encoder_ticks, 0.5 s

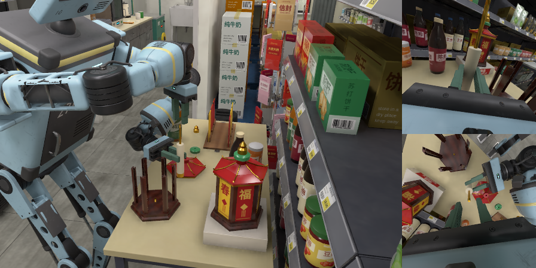R joints 119 0 -87 87 -84 93 -155, 433 80 265, 0 0 -100, -88 48 0, 34. L joints 94 26 -136 123 -44 -100 -60, 429 80 120, 95 -31 0, -31 -95 0, 24. Torso joints 440. Base. Camera 810 -840 701, -28 85 -44, 95 32 2
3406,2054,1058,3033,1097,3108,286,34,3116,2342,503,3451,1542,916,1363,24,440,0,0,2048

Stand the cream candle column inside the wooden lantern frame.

3354,2056,1019,3040,1055,3067,287,34,3116,2342,503,3451,1542,915,1363,0,440,0,0,2048
